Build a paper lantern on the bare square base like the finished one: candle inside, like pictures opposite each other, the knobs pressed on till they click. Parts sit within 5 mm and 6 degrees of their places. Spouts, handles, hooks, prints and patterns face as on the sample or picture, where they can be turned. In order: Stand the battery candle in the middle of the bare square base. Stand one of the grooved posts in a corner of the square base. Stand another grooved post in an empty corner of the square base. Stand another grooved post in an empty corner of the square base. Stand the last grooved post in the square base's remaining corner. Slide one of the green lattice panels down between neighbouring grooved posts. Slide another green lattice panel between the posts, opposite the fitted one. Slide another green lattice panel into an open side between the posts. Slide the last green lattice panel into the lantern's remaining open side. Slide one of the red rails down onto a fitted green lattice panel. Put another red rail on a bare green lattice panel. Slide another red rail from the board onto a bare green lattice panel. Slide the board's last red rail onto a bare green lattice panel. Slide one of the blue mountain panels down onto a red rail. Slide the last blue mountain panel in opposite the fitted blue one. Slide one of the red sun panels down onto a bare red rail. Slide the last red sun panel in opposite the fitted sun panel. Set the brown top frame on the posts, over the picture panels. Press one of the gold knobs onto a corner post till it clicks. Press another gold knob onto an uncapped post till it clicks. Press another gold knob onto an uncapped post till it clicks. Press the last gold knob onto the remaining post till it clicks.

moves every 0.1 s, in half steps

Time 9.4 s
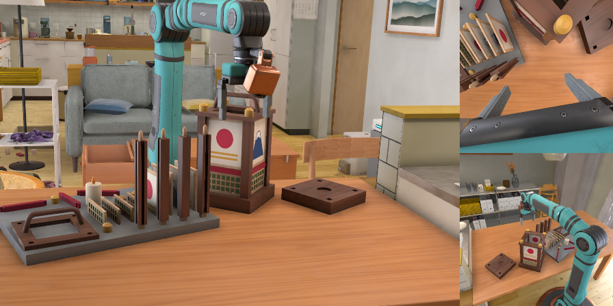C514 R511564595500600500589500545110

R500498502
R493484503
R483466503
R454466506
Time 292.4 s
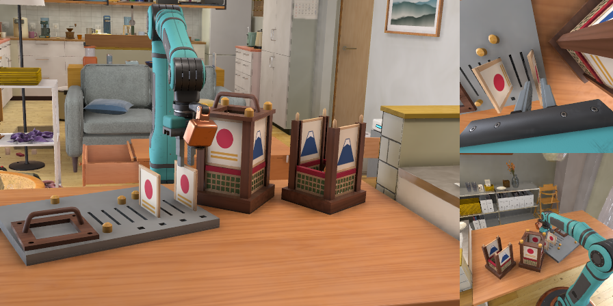C514 R475600611500600500584500554018

R500528502
R500514502
hold
hold
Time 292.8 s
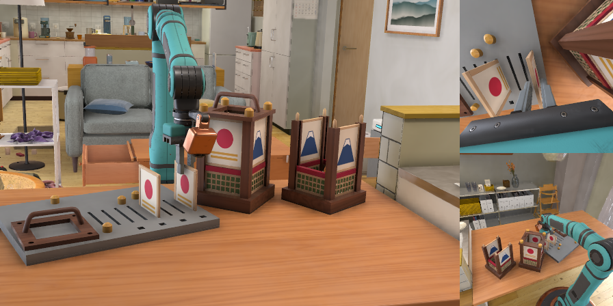C514 R475604611500600500584500554018

hold
R500498502500500500493
hold
R500498502500500500494
R500498502500500500496
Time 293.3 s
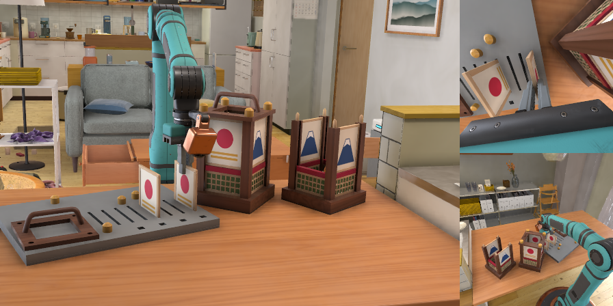C514 R475604611500600500584500554008

R500498502500500500497
hold
hold
R500498502500500500497
R500498502500500500504
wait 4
R500474500
R504448501
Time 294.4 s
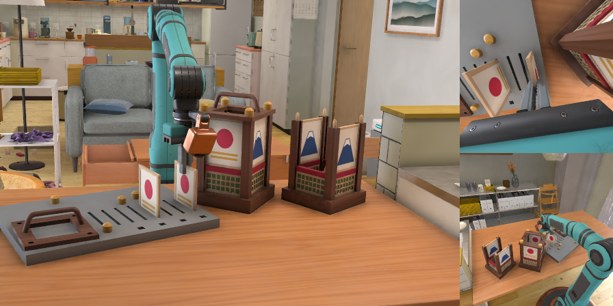C514 R475604611500600500584500554005

R519418493
R541404487500498500500
R569406473
R593416465500496500500
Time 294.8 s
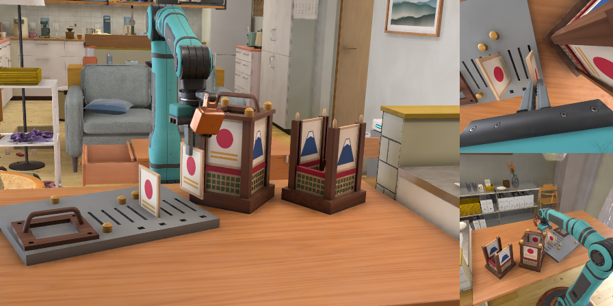C514 R481589609500600500584500555005

R609424458500496500500
R615430457500496500500
R617430455500496498500
R617430457500496498500
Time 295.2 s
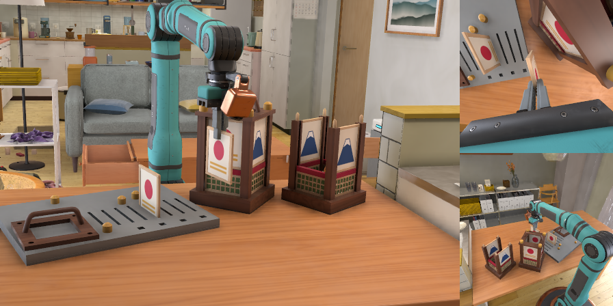C514 R499577601500600500582500557005

R615430457500496498500
R615430459500496500500
R616430463500496500500
R619428470500494500500
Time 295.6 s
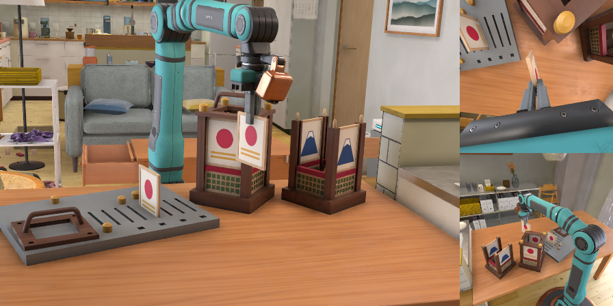C514 R518566594499600500581500559005

R621428482500494498500
R621428494500494498500
R620428512500494498500
R617430528498494500500
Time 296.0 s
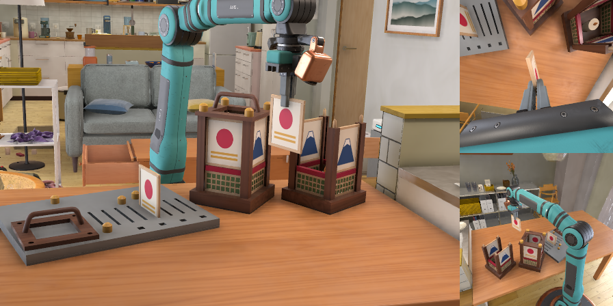C514 R539554591500600500579500561005

R611434549498494500500
R604436567500494498500
R595444585500494498500
R584450600
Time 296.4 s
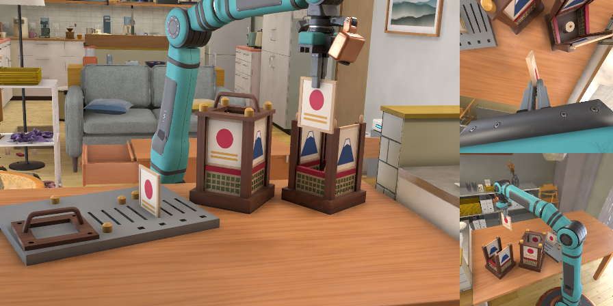C514 R557543601500600499577500564005

R572458614500494500500
R562462622
R553466627502494498500
R549470630
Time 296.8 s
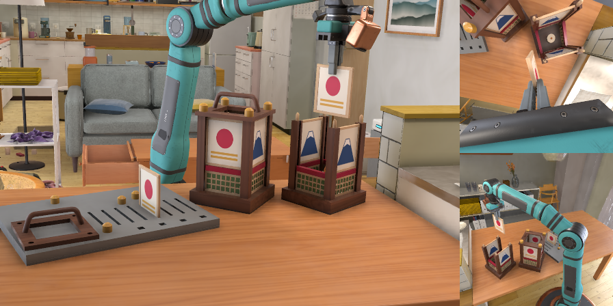C514 R569537620500600499575501566005

R546470632500496498500
R546472632500496498500
R546474632500494500500
R543480625
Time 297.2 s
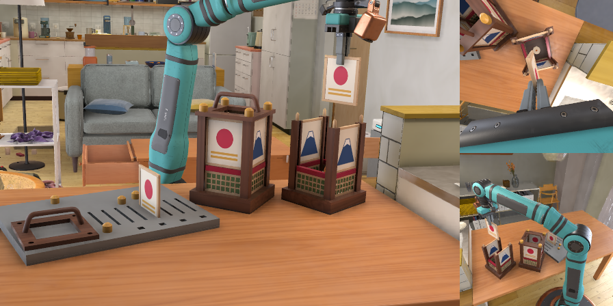C514 R578533642500600499573501568005

R537504606502496500500
R527530580
R514548547502498498500
R504548523
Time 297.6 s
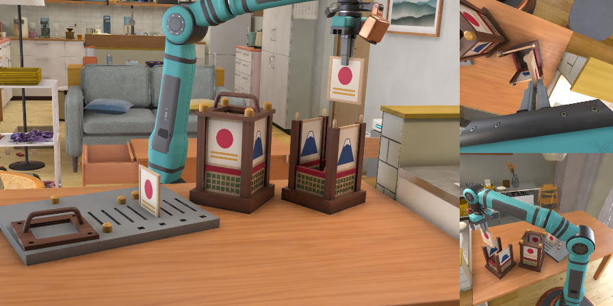C514 R584536657500600499572501570005

R499534508
hold
R498504502
hold
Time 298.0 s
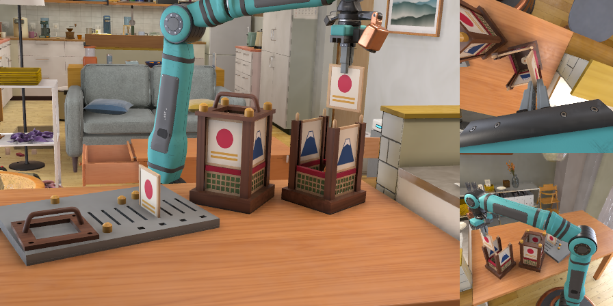C514 R584541658500600500571500570005

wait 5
R496496499
hold
hold
R496500501
R496504501
R496508501
